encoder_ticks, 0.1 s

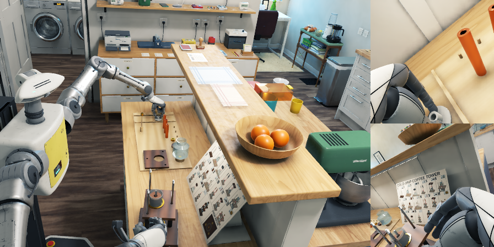R joints 20 69 3 88 -53 78 -169, 524 -359 1091, -29 82 -50, 94 33 0, 19, tips 16 33 134, 25 69 135, 6 68 135, -11 69 131. L joints 35 103 -69 79 130 -24 -24, 476 792 830, 0 0 -100, -99 -14 0, 4, tips 16 -35 134, 17 -63 135, 7 -47 78, -11 -43 69. Torso joints 642. Base. Camera 591 -1080 1888, 3 86 -50, 100 1 8
2277,2833,2081,3047,1449,2931,123,19,16,33,134,25,69,135,6,68,135,-11,69,131,2450,3216,1258,2942,3523,1770,1774,4,16,-35,134,17,-63,135,7,-47,78,-11,-43,69,642,0,0,2048

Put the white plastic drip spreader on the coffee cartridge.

2276,2833,2082,3047,1450,2931,123,19,16,33,134,25,68,136,6,68,135,-11,69,131,2462,3239,1267,2955,3512,1749,1791,0,17,-45,131,19,-54,132,7,-47,76,-11,-43,66,642,0,0,2048
